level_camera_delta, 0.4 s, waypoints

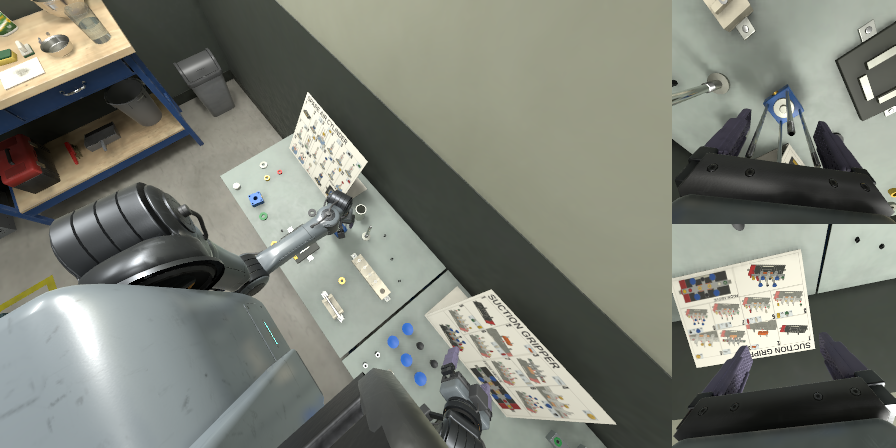R 342 671 -173, 57 71 42, -60 0 80, 94. L 13 888 304, 0 100 0, -99 0 12, 88. Base. Head 53 71. Camera 985, 0 95 32, 100 0 0

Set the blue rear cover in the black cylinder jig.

R500500500500500502500 L500499500502501500467
